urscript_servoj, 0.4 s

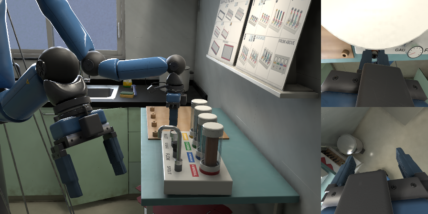R joints 42 -5 126 -1 -93 1, 375 -486 201, 35 -32 -88, -68 -73 0, 94. L joints -15 27 72 1 -98 3, 576 82 108, 0 -2 -100, -21 -98 2, 15. Torso joints 824. Base. Camera 455 -972 486, 6 96 -28, 100 -6 2
servoj([0.7332, -0.0860, 2.2046, -0.0093, -1.6282, 0.0108]) # right
rq_move(0) # right
servoj([-0.2546, 0.4636, 1.2532, 0.0179, -1.7153, 0.0461]) # left
rq_move(213) # left
set_torso([0.824])
set_base([0.000, 0.000, 0.0000])

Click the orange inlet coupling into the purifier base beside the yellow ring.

servoj([0.7230, -0.0779, 2.1968, -0.0165, -1.6311, 0.0180]) # right
servoj([-0.2526, 0.4614, 1.1967, 0.0178, -1.6598, 0.0433]) # left
rq_move(232) # left
set_torso([0.823])
set_base([0.000, 0.000, -0.0001])
